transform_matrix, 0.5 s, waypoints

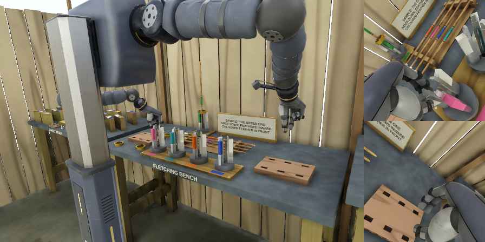R 448 -454 964, 0 0 -100, 100 7 0, 28, tips 15 26 124, 23 68 125, 7 69 126, -10 40 66, -22 39 59. L 350 196 890, 3 2 -100, -92 39 -2, 9, tips 15 -32 124, 24 -56 125, 7 -57 125, -10 -43 56, -22 -41 51. Base. Camera -421 -744 1221, 70 67 -24, 68 -73 -6
right matrix: -0.066 0.998 0.000 0.448 0.998 0.066 -0.001 -0.454 -0.001 0.000 -1.000 0.964; gripper: 0.028; thumb: 0.015 0.026 0.124; index: 0.023 0.068 0.125; middle: 0.007 0.069 0.126; ring: -0.010 0.040 0.066; little: -0.022 0.039 0.059
left matrix: -0.386 -0.922 0.026 0.350 -0.922 0.386 0.020 0.196 -0.029 -0.016 -0.999 0.890; gripper: 0.009; thumb: 0.015 -0.032 0.124; index: 0.024 -0.056 0.125; middle: 0.007 -0.057 0.125; ring: -0.010 -0.043 0.056; little: -0.022 -0.041 0.051
base: 0.000 0.000 0.000

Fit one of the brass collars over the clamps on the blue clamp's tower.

right matrix: -0.066 0.998 -0.001 0.449 0.998 0.066 -0.001 -0.454 -0.001 -0.001 -1.000 0.964; thumb: 0.015 0.025 0.124
left matrix: -0.465 -0.885 0.023 0.357 -0.885 0.465 0.019 0.209 -0.028 -0.011 -1.000 0.915; gripper: 0.039; thumb: 0.015 -0.014 0.124; index: 0.024 -0.076 0.125; middle: 0.007 -0.076 0.125; ring: -0.010 -0.041 0.060; little: -0.021 -0.040 0.054
